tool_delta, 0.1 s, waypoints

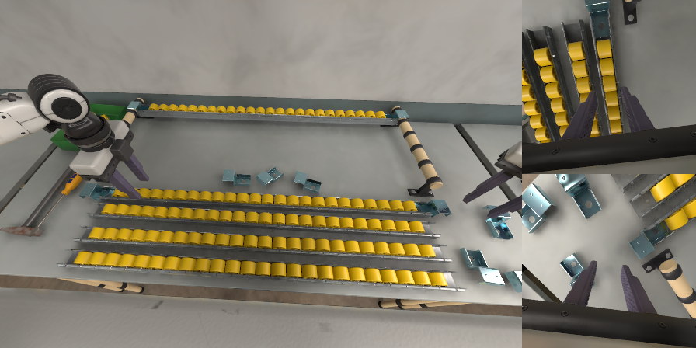R 555 462 236, -1 100 0, -66 0 75, 45. L -321 454 287, 0 100 0, 5 0 100, 45. Base. Head 3 54. Camera 525, 0 81 58, 100 0 0

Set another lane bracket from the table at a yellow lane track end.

R462460505501500440500 L391526500500499500500 B500500500 E505499
